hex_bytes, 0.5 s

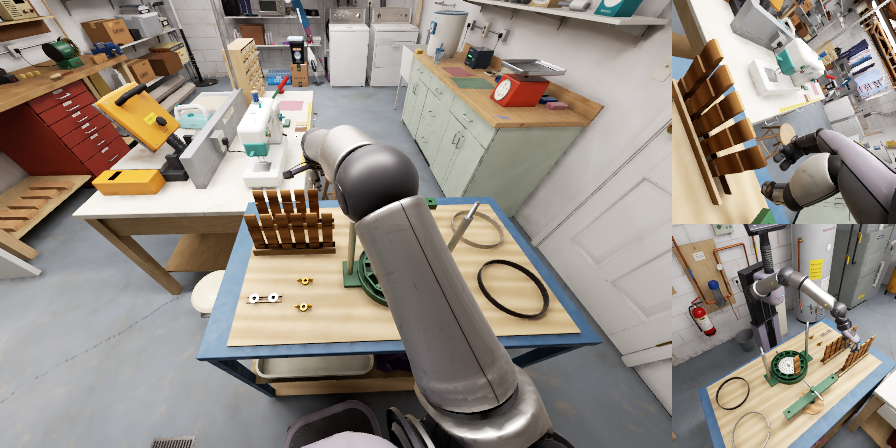R -56 429 561, 15 99 2, -30 2 95, 23, tips 13 21 104, 20 57 105, 5 57 105, -8 34 56. Base. Head -16 47. Camera 1500, 0 73 68, 100 0 0

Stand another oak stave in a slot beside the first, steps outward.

8CF888976867725A57B67800800800800800800800800800800800800800800800800800
